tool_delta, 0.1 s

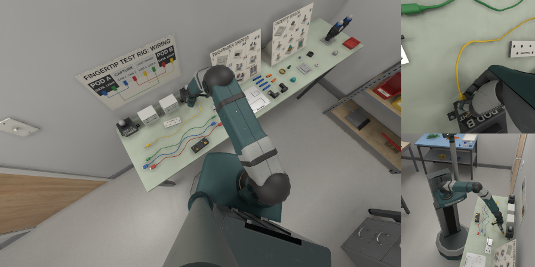R -43 851 598, 16 63 76, -46 73 -51, 0, tips 17 37 124, 17 58 126, 6 45 62. Base. Camera 894, 0 93 36, 100 0 0

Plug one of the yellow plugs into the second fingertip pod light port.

R496499502499499498500t502526489i504472487m500500500 B500500500
